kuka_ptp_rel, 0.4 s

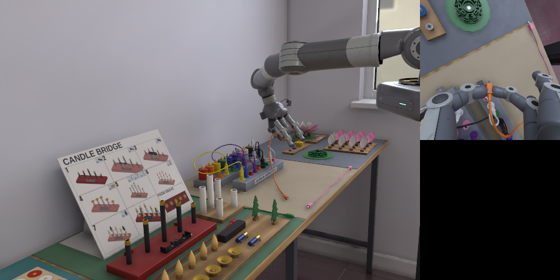R joints 32 92 -73 60 -88 -93 11, 307 -599 125, -31 7 -95, -32 93 17, 5, tips 0 -16 157, 30 96 176, 0 12 159, -30 97 175. Torso joints 915. Base. Camera 798 1182 570, -9 -97 -23, -99 10 -4

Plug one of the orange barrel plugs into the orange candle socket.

PTP_REL {A1 0.55, A2 -12.36, A3 3.76, A4 6.76, A5 3.48, A6 -6.46, A7 21.84}
GRIP(0.0)
SET_torso({t1 -1.7})
